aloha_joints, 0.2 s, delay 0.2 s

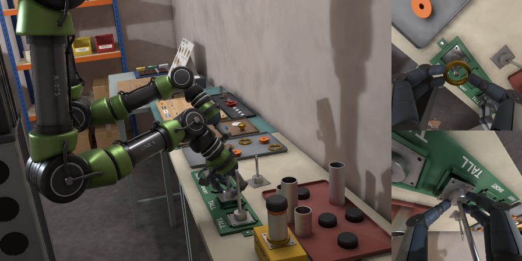R joints -22 -16 112 -30 -70 -88, 440 -102 890, 29 33 -90, -55 82 13, 20, tips 0 -19 144, 12 25 147, -12 13 145. L joints -11 -6 112 27 -74 139, 461 93 934, 2 -3 -100, 62 -79 4, 36, tips 0 26 129, 12 -27 131, -12 -27 131. Torso joints 729. Base. Camera 68 -1099 1439, 27 91 -33, 94 -31 -10
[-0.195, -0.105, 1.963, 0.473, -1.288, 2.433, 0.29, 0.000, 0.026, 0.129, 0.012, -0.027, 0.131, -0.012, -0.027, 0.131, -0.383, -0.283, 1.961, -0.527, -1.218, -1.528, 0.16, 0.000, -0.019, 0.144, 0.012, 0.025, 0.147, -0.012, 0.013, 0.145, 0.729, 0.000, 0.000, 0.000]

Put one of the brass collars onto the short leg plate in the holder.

[-0.193, -0.127, 1.841, 0.503, -1.154, 2.367, 0.17, 0.000, 0.014, 0.123, 0.012, -0.017, 0.127, -0.012, -0.016, 0.128, -0.384, -0.284, 1.964, -0.528, -1.220, -1.527, 0.04, 0.000, -0.009, 0.141, 0.012, 0.009, 0.141, -0.012, 0.014, 0.145, 0.729, 0.000, 0.000, 0.000]
